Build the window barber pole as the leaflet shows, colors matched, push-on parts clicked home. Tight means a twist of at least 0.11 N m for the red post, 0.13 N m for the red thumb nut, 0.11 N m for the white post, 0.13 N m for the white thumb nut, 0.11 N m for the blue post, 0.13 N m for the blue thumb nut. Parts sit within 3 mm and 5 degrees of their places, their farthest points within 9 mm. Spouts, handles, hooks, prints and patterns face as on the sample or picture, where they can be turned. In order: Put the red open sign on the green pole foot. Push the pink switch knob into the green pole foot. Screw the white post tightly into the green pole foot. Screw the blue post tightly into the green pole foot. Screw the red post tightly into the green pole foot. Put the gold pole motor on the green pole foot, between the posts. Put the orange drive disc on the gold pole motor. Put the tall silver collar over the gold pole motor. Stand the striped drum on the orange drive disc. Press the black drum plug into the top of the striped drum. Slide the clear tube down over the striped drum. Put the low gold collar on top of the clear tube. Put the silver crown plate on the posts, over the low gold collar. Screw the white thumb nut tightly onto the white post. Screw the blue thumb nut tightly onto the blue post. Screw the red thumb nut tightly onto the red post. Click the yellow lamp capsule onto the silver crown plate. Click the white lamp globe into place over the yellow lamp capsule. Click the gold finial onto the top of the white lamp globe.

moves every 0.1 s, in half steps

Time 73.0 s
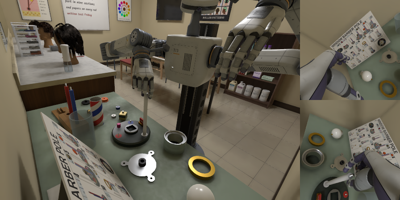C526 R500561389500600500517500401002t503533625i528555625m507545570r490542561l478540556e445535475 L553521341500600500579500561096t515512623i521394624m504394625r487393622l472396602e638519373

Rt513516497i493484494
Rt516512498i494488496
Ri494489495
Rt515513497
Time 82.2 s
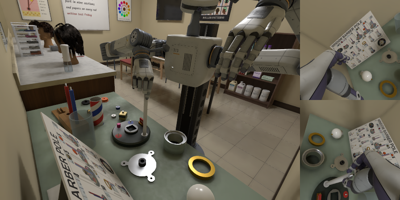C526 R500561389500600500517500401009t516529624i516560626m507545570r490542561l478540556e445535475 L553521341500600500579500561096t515512623i521394624m504394625r487393622l472396602e638519373

Rt492501500i508500500
Rt488504500i511497500
Rt490506500i510495500
Rt497508500i503493499
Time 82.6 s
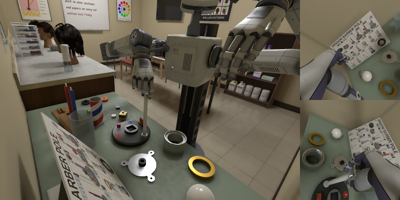C526 R500561389500600500517500401004t504532625i528557626m507545570r490542561l478540556e445535475 L553521341500600500579500561096t515512623i521394624m504394625r487393622l472396602e638519373

Rt506512499i496488497
Rt513517497i493483494
Rt516512498i495488496
Rt515512497i495489495
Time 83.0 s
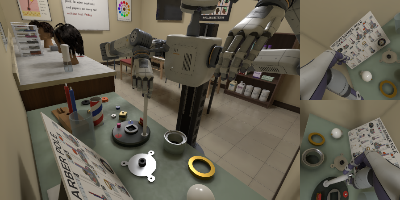C526 R500561389500600500517500401000t508535626i525552625m507545570r490542561l478540556e445535475 L553521341500600500579500561096t515512623i521394624m504394625r487393622l472396602e638519373

Rt514513496i494488494
Rt513515495
Rt512517494
Rt511519493
